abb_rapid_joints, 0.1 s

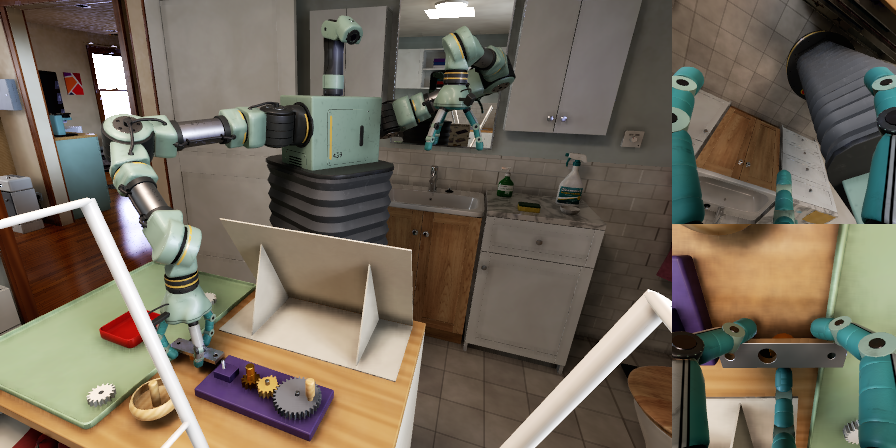R joints 80 91 -115 99 -114 65 -6, 294 -572 26, 1 0 -100, -100 2 -1, 56, tips 0 -36 146, 31 18 147, -32 18 147. L joints 119 36 -85 120 -99 119 -44, 359 134 405, 0 0 -100, 0 -100 0, 142, tips 0 82 147, 71 -41 147, -71 -41 147. Torso joints 475. Base. Camera 942 -725 526, -73 59 -34, 62 78 2
T_ROB_R: MoveAbsJ [80.1,90.7,-115.1,99.2,-114.0,64.5,-6.0], vmax, fine, tool0;
T_ROB_R: g_MoveTo 56.4;
T_ROB_R: Set_thumb [0.0,-36.2,146.1];
T_ROB_R: Set_index [31.0,17.7,146.8];
T_ROB_R: Set_middle [-31.8,18.3,147.1];
T_ROB_L: MoveAbsJ [119.0,36.2,-85.1,119.7,-99.2,119.4,-44.1], vmax, fine, tool0;
T_ROB_L: g_MoveTo 142.1;
T_ROB_L: Set_thumb [0.0,82.0,146.6];
T_ROB_L: Set_index [71.1,-41.0,146.5];
T_ROB_L: Set_middle [-71.1,-41.0,146.5];
Set_torso [475.3];
Set_base [0.0,0.0,0.0];

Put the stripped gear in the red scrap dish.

T_ROB_R: MoveAbsJ [82.0,92.8,-112.4,101.3,-115.7,70.1,-8.1], vmax, fine, tool0;
T_ROB_R: g_MoveTo 56.7;
T_ROB_R: Set_thumb [0.0,-35.7,146.1];
T_ROB_R: Set_index [30.9,17.5,146.6];
T_ROB_R: Set_middle [-31.6,18.3,147.1];
